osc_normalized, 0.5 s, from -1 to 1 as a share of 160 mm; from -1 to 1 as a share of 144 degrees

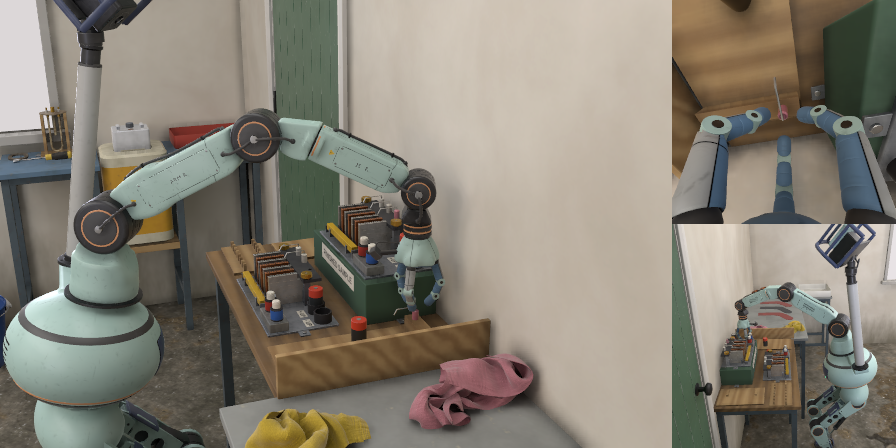R 572 -248 73, 0 0 -100, 67 74 0, 36, tips 0 -26 147, 23 13 147, -22 13 147. Base. Camera -87 -1645 782, 31 89 -33, 94 -33 -1

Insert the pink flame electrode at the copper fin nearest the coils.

[-0.007, -0.002, -0.149, 0.000, 0.000, -0.005, 0.76, 0.000, 0.058, 0.000, -0.059, -0.032, 0.001, 0.056, -0.034, 0.000, 0.000, 0.000, 0.000]
